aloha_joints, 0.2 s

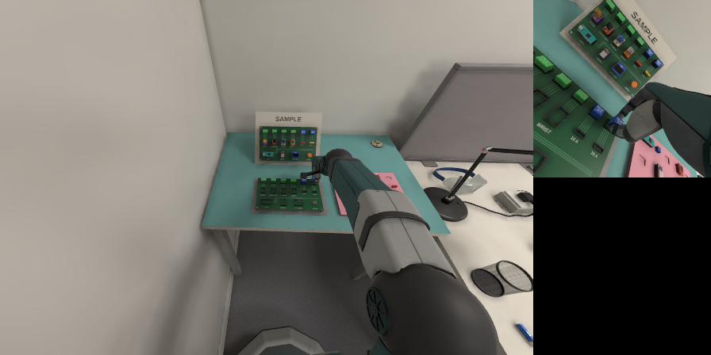R joints -78 42 73 27 -4, 191 699 49, 5 2 -100, 14 99 3, 4, tips 15 32 124, 16 58 126, 6 44 65. Torso joints 477. Base. Head 83 49. Camera -51 250 605, 7 65 -76, 99 -11 0
[-1.368, 0.729, 1.272, 0.465, -0.076, 0.04, 0.015, 0.032, 0.124, 0.016, 0.058, 0.126, 0.006, 0.044, 0.065, 0.477, 0.000, 0.000, 0.000, 1.456, 0.861]

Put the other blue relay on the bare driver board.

[-1.368, 0.734, 1.280, 0.448, -0.076, 0.00, 0.016, 0.039, 0.122, 0.017, 0.050, 0.124, 0.006, 0.044, 0.065, 0.477, 0.000, 0.000, 0.000, 1.458, 0.862]
